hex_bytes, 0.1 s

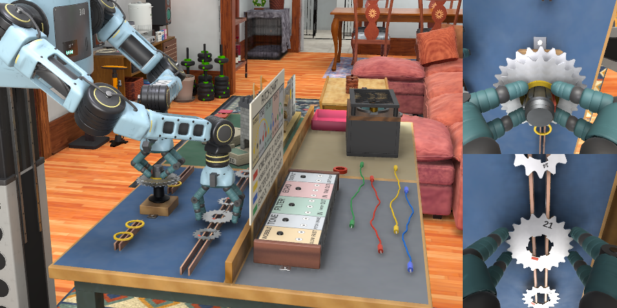R -36 637 1578, 0 100 0, 97 0 -23, 76, tips 19 -46 131, 19 46 131, -19 47 131, -19 -47 131. L -198 574 1676, 0 100 0, -97 0 23, 23, tips 19 19 109, 19 -20 109, -19 -21 109, -19 20 109. Base. Camera 1482, 0 29 96, 100 1 0

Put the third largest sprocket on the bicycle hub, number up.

8018017B380080080079480081D8008007DB8008007D380080082B7F3800800800800800800EEA800800800800800800800800800800800800800800800
